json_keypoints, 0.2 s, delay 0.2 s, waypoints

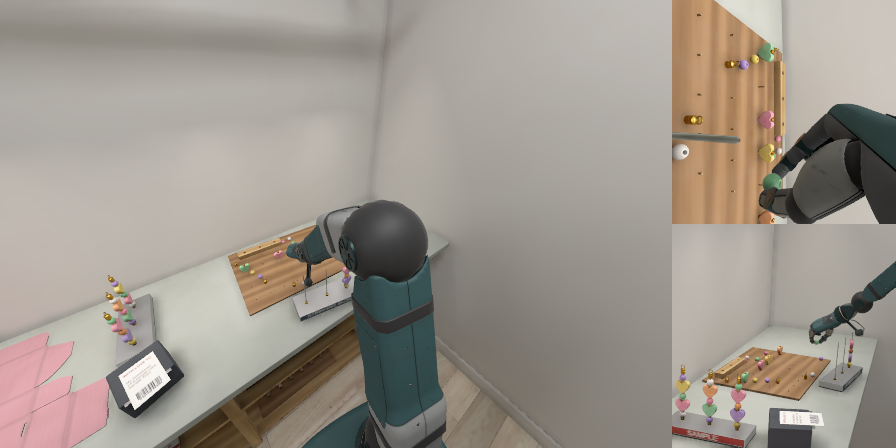R 612 -25 146, 38 -48 -79, 79 62 1, 5, tips 15 32 124, 16 60 126, 6 44 67. Base. Camera 20 135 717, 74 -35 -57, -43 -90 0
{"arm": {"points": [565.6, 32.3, 240.8, 601.7, -33.0, 146.0, 621.5, -17.5, 146.1], "thumb": [15.0, 31.9, 124.4], "index": [15.7, 60.3, 125.9], "middle": [6.3, 43.8, 66.9]}, "base": [0.0, 0.0, 0.000]}

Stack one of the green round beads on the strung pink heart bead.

{"arm": {"points": [536.0, -6.5, 256.8, 568.6, -73.8, 162.4, 585.3, -62.7, 162.4], "thumb": [15.2, 38.4, 122.3], "index": [15.9, 54.7, 123.6], "middle": [6.3, 43.7, 67.1]}, "base": [0.6, 0.0, 0.000]}
